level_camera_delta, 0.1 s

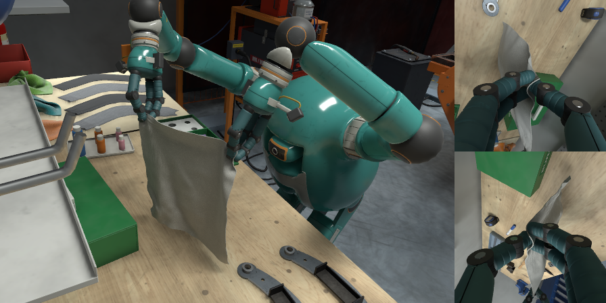R -155 368 756, 5 85 -53, 49 44 75, 0, tips 0 -4 144, 12 5 146, -12 6 146. L 41 367 629, -39 89 -25, -49 -43 -76, 0, tips 0 6 146, 12 -3 147, -12 -6 147. Base. Camera 654, 4 51 86, 100 -7 0

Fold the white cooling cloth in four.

R503509511502501500500t500508496i500493497m500492496 L502509510500499499500t500484492i500512494m500512494
